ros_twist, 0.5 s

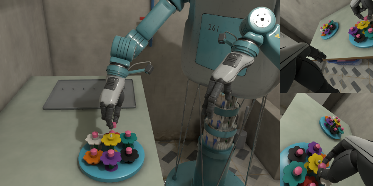R 553 -103 896, -1 -1 -100, 93 36 -1, 4, tips 15 34 124, 16 61 125, 7 44 63. L 388 132 990, 0 0 -100, -100 0 0, 96, tips 15 12 123, 21 -106 124, 4 -106 125. Base. Camera 931 357 1290, -65 -61 -44, -69 72 2

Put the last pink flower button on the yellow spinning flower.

right_twist: {linear: {x: 0.031, y: 0.023, z: -0.006}, angular: {x: 0.00, y: 0.00, z: 0.04}}
right_gripper: {position: 0.000}
right_thumb: {thumb_x: 0.000, thumb_y: 0.000, thumb_z: 0.000}
right_index: {index_x: 0.000, index_y: 0.000, index_z: 0.000}
right_middle: {middle_x: 0.000, middle_y: 0.000, middle_z: 0.000}
left_twist: {linear: {x: 0.000, y: 0.000, z: 0.000}, angular: {x: 0.00, y: 0.00, z: 0.00}}
left_gripper: {position: 0.096}
left_thumb: {thumb_x: 0.000, thumb_y: 0.000, thumb_z: 0.000}
left_index: {index_x: 0.000, index_y: 0.000, index_z: 0.000}
left_middle: {middle_x: 0.000, middle_y: 0.000, middle_z: 0.000}
cmd_vel: {linear: {x: 0.000, y: 0.000}, angular: {z: 0.000}}
